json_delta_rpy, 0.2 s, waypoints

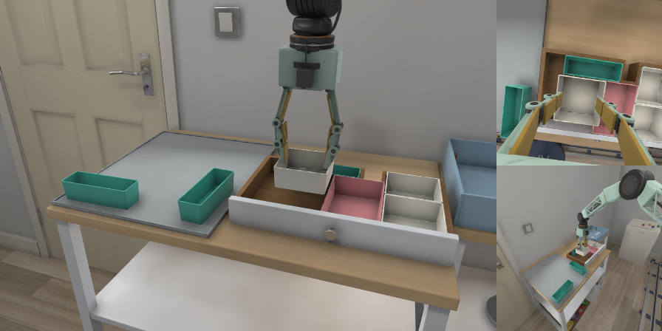R 968 -280 129, 0 0 -100, 0 -100 0, 94. Base. Camera 147 -441 493, 85 31 -43, 34 -94 -1

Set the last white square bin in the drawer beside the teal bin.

{"arm": {"position": {"x": -0.5, "y": 0.0, "z": -36.0}}, "base": {"forward": 0.0, "left": 0.4, "turn_left": 0.0}}
